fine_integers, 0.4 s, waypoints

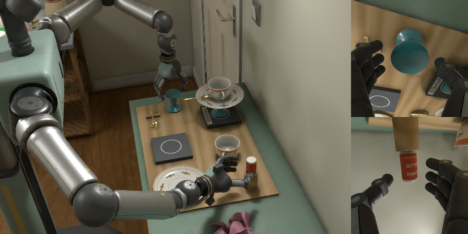R 659 -262 116, 84 48 -26, -50 87 0, 53, tips 0 -36 145, 23 34 147, 0 34 147, -23 34 147. L 523 272 99, 0 -1 -100, 98 17 0, 83, tips 0 51 145, 23 -49 147, 0 -49 147, -23 -49 147. Base. Camera 350 -1281 1153, 9 79 -61, 98 -17 -8
65924,-26195,11568,-4715,17850,3661,5260,0,-3635,14500,2303,3395,14668,0,3395,14668,-2303,3395,14668,52323,27159,9885,20167,24020,-63,8269,0,5112,14535,2303,-4927,14667,0,-4927,14667,-2303,-4927,14667,0,0,0

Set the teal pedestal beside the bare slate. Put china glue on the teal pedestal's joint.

68842,-24420,10529,-4700,17853,3634,5236,0,-3597,14497,2303,3300,14665,0,3301,14665,-2303,3301,14665,52316,27130,9420,20151,23998,44,8241,0,4957,14533,2303,-4833,14669,0,-4833,14669,-2303,-4833,14669,-3,-15,2
